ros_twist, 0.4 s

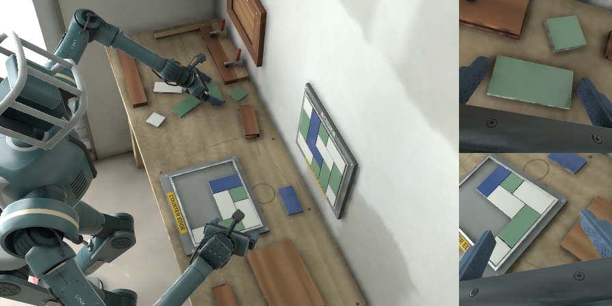R 525 -156 152, 34 67 -65, 89 -45 0, 104. L 529 481 20, 68 18 -71, 25 -97 0, 110. Base. Camera 381 -977 1562, 9 60 -79, 99 -12 2

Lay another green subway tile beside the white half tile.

right_twist: {linear: {x: 0.000, y: 0.000, z: 0.000}, angular: {x: 0.00, y: 0.00, z: 0.00}}
right_gripper: {position: 0.104}
left_twist: {linear: {x: 0.000, y: 0.000, z: -0.001}, angular: {x: 0.00, y: 0.00, z: 0.00}}
left_gripper: {position: 0.089}
cmd_vel: {linear: {x: 0.000, y: 0.000}, angular: {z: 0.000}}
